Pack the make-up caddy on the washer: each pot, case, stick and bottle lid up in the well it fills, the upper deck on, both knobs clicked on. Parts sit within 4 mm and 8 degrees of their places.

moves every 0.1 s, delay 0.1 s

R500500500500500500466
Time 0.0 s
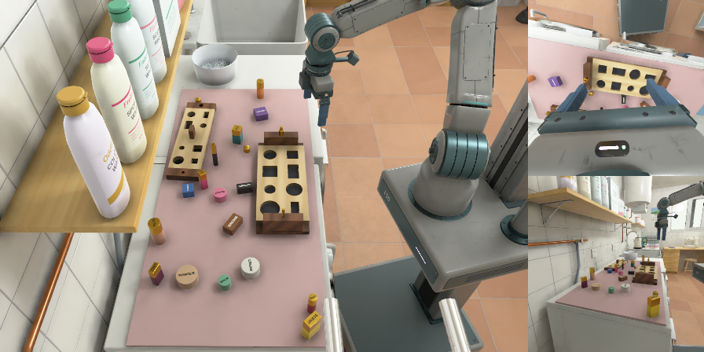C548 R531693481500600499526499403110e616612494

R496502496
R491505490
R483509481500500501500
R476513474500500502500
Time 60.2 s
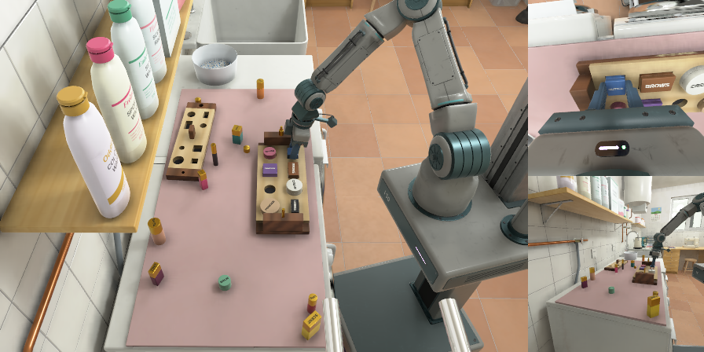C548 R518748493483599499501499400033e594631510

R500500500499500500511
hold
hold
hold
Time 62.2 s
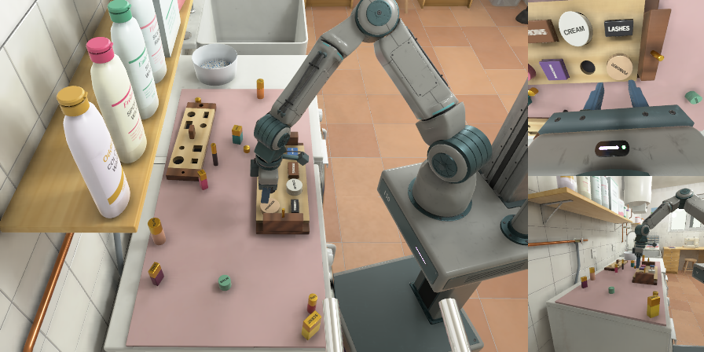C548 R496736439492600499505499400044e561628487

R479503450500499498500
R479503450500499498500
R479503451500499498500
R479503451500499498500
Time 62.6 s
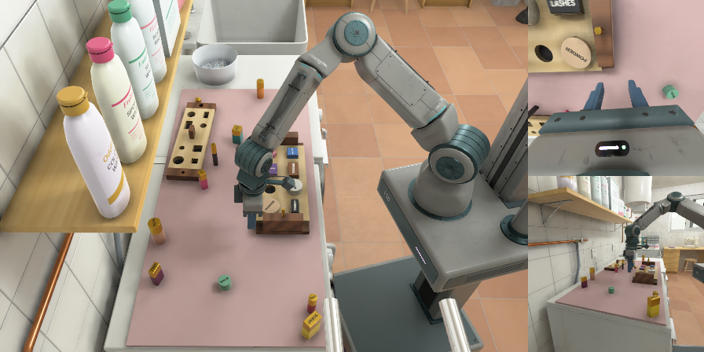C548 R488737418496600499506500400044e547634476

R479503450500499498500
R478503450500499498500
R479503452500499499500
R481504456500499499500
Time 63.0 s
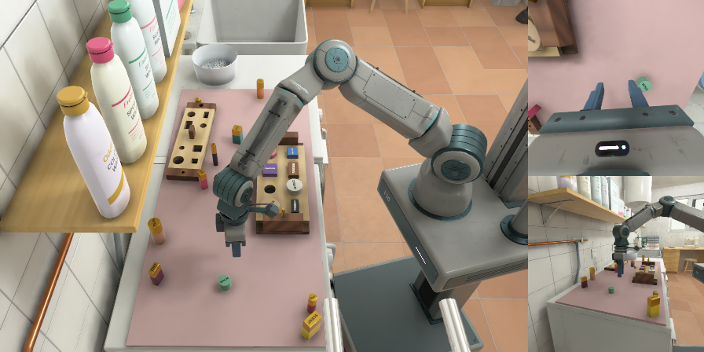C548 R480739398500600500508500400044e534642462

R485506463500499499500
R489510472500499499500
R492511482
R496510492
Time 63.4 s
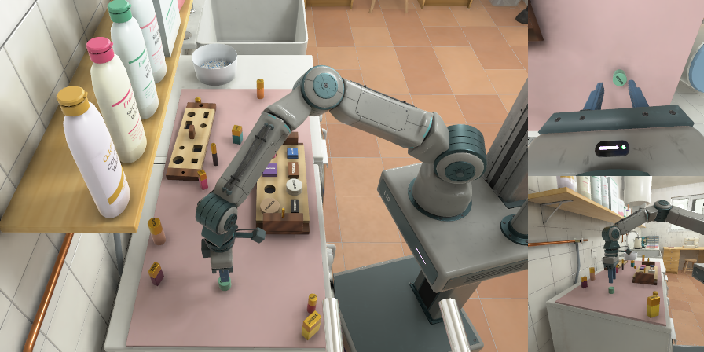C548 R474742384502600500509500400044e527651449

R499507497
R500504500
hold
hold
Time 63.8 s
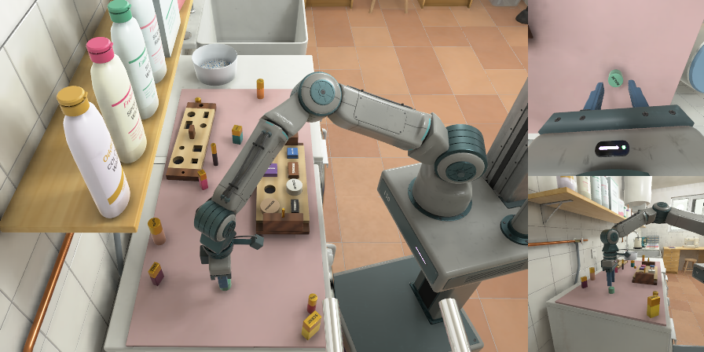C548 R473745383501600500509500400044e526653446

hold
R500500500
hold
R500503500500500500508
R500507501
R500512501
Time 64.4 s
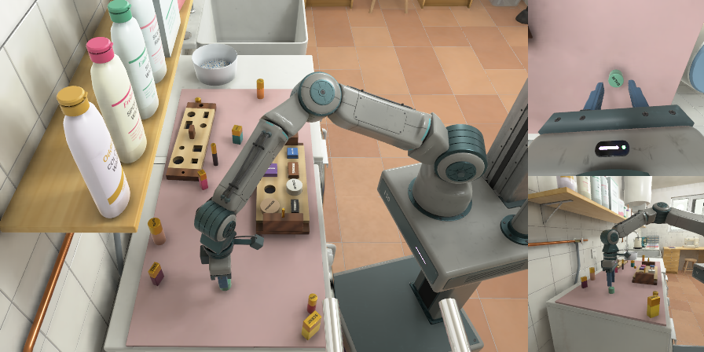C548 R473746383501600500509500400052e526653446

R500516501
R500517500
R500513500
R500508500
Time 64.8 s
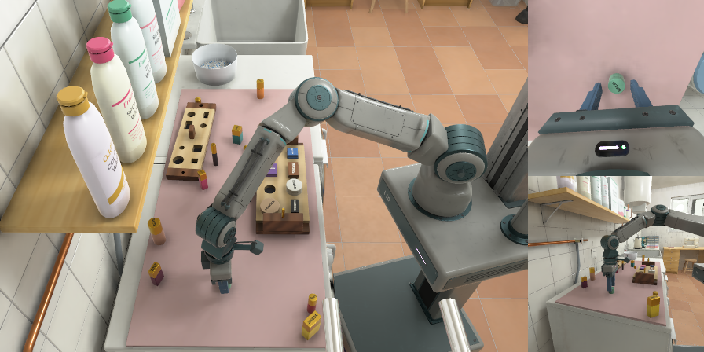C548 R473752383501600500509500400052e525657446

R500504500
hold
hold
hold
R500500500500500500473
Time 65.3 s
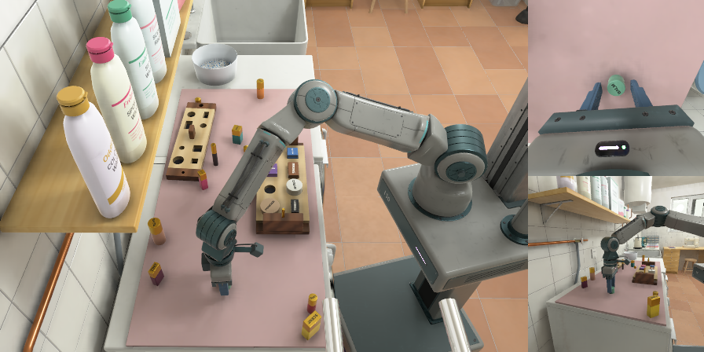C548 R473753383501600500509500400052e524658446

hold
hold
hold
R500497501
R501492502500500500492
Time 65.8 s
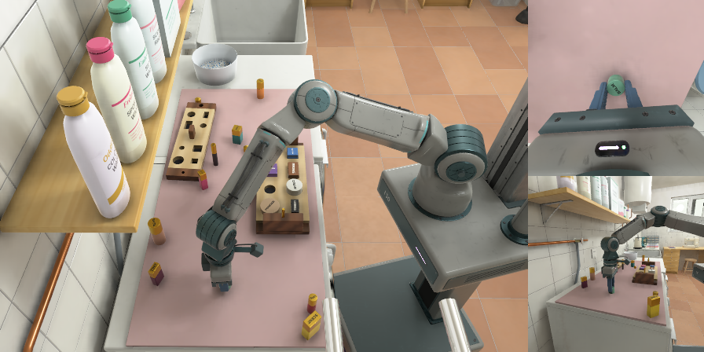C548 R473753383501600500509500400031e524658446

R503485507e505486504
R506480514
R510478526
R515480538
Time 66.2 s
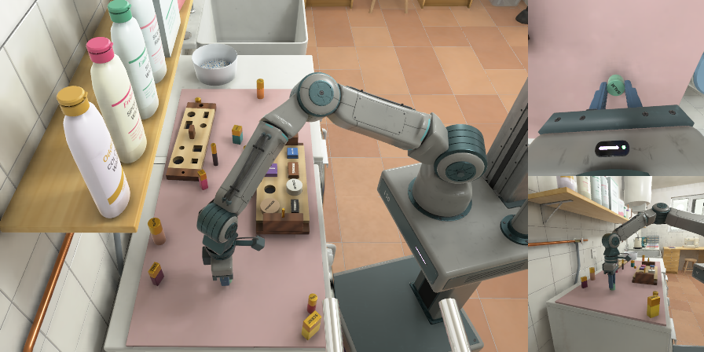C548 R474748386501600500509500400031e526653448

R518482546
R519485549500501500500
R519487549
R520488549
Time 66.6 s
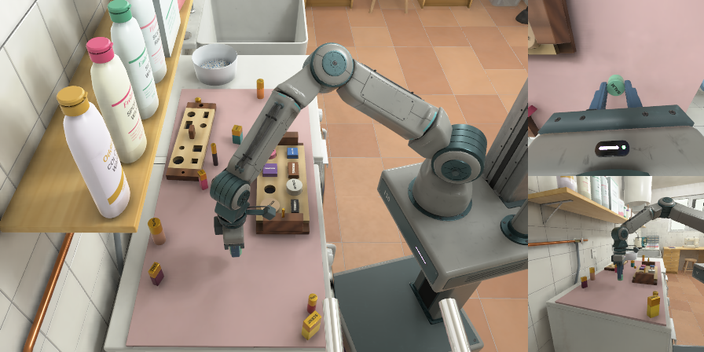C548 R481741403500600500509500400031e534643463

R520488549
R519487549
R519488550500501499500
R519489550
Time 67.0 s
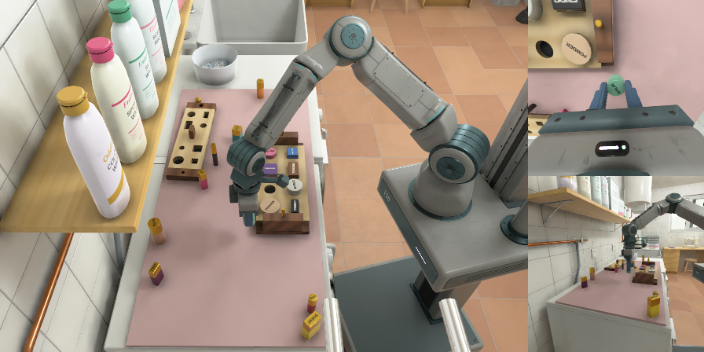C548 R488735423500600499508499400031e546635477

R519492550
R520496550
R519503547
R517511542
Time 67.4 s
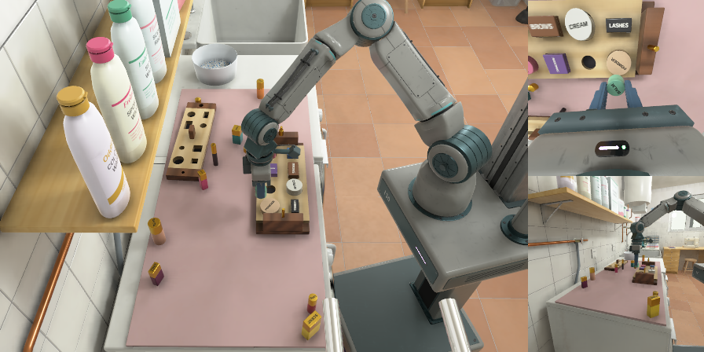C548 R496732444500600499507499400031e560630489

R512518531
R507522518
R502520507
R500515502
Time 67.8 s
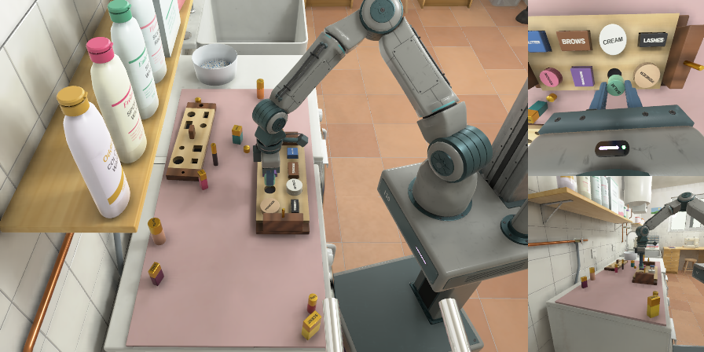C548 R501738457500600499507499400031e566632496

R500509500
hold
R500501500
hold
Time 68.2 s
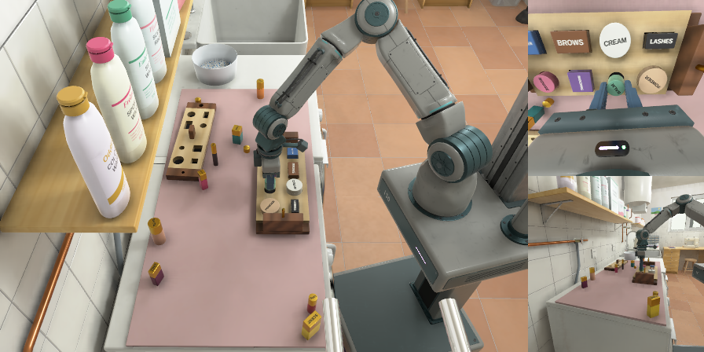C548 R501743457500600499507499400031e564634497

R500500500500501500500
hold
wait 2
R500501499
R500503499501500499500
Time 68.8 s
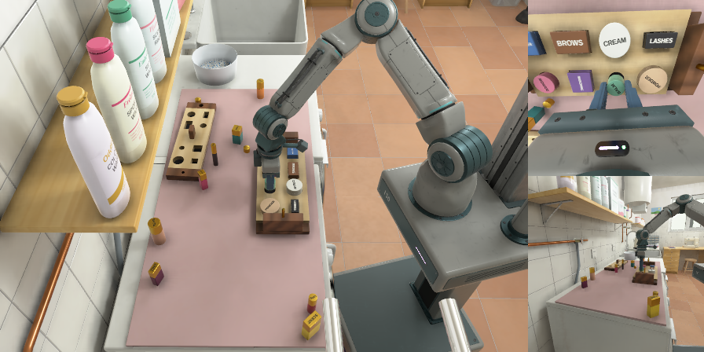C548 R501743457500600499507499400031e564634496

R500505499
R499506499500500499500
R500506500
R500506500
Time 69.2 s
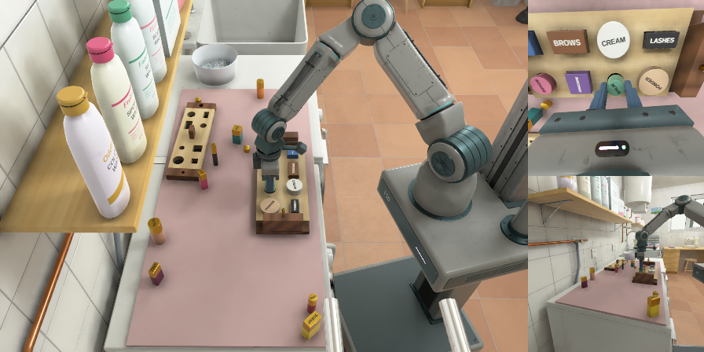C548 R501745457502600500507500400031e562635496

R500505500
R500505500
R500505500
R500506500
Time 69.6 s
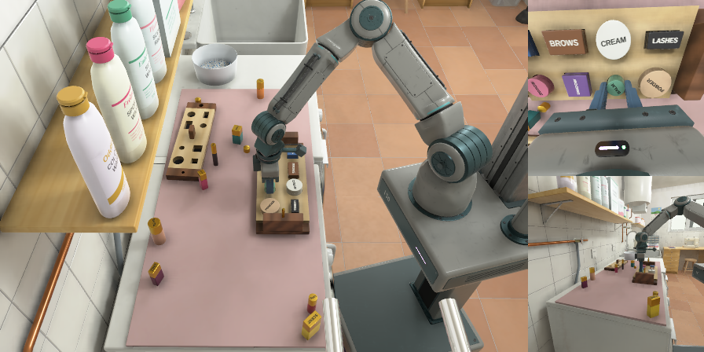C548 R501747457502600499506499400031e561637496

R500504500
R500502500
hold
hold
R500501500500500500520
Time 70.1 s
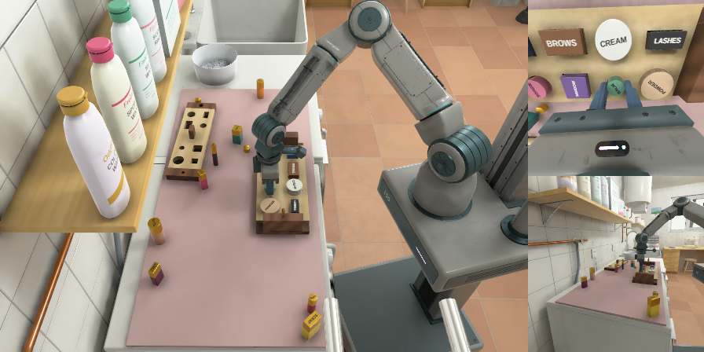C548 R501748457502600500507499400031e561637497

hold
hold
hold
R499495501
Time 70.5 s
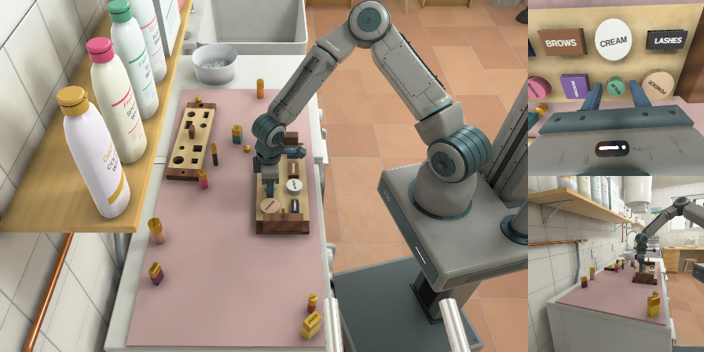C548 R501749457502600500507499400051e561638497

R497487503500500501500
R491480509500501502500
R482477517500501504500
R472480525499501507500
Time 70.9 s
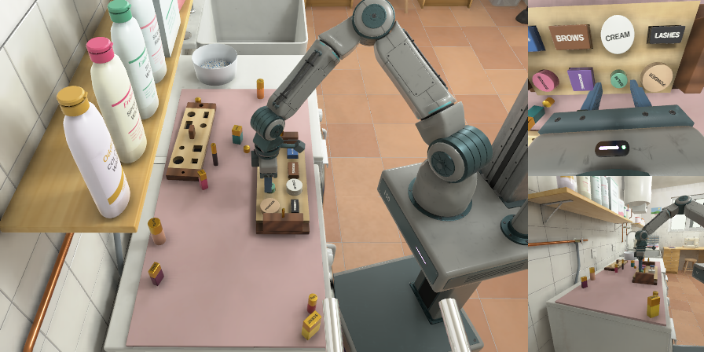C548 R498743459500600500506500400051e563636497

R465484532499502509500
R462488536500502509500
R460489536500502509500
R459489536500502510500
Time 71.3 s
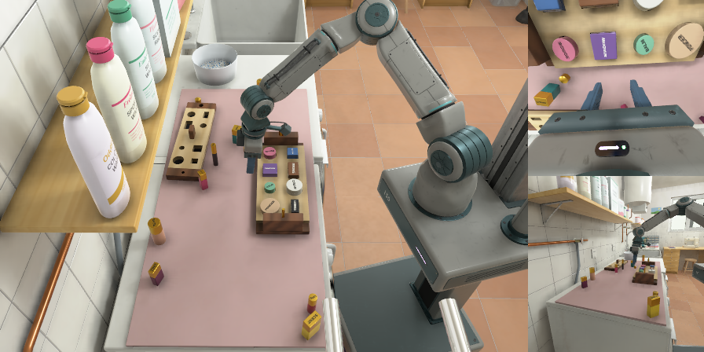C548 R484737472488599499504499400051e565637500

R460489537500503510500
R460489537500502510500
R460490536500502510500
R460490536501502510500
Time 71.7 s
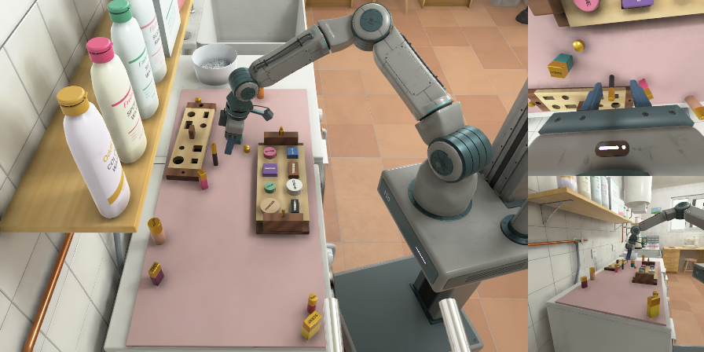C548 R467732487475597498500498400051e564643504

R460489536501503510500
R460489536501502510500
R460491537501502510500
R461495536501502509500
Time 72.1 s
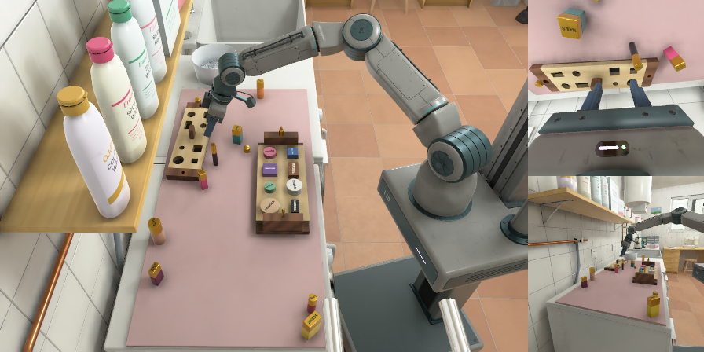C548 R451729502463593500497499400051e560651505

R463499533501502509500
R470506526501502508500
R480513518500502506500
R489515509500501503500
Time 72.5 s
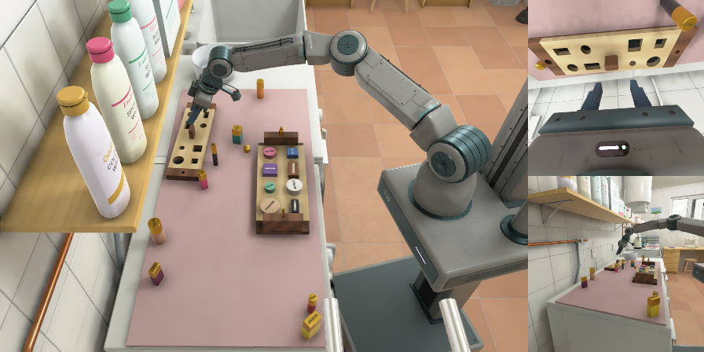C548 R438730515453588501494499400051e553662504

R495513504
R498508501501500501500
hold
hold
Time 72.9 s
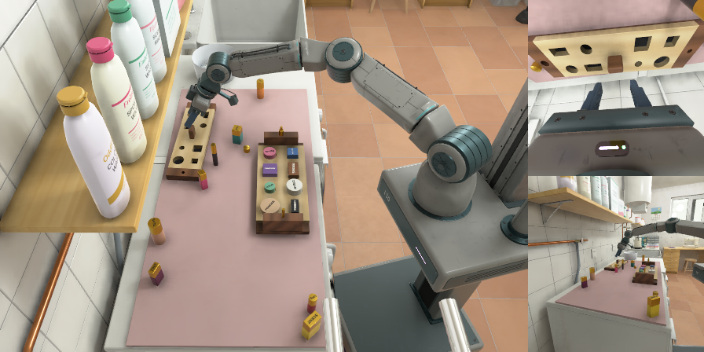C548 R435735516451587502494499400051e551668504

R500500499
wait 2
R500500500
R500504500
R500512500
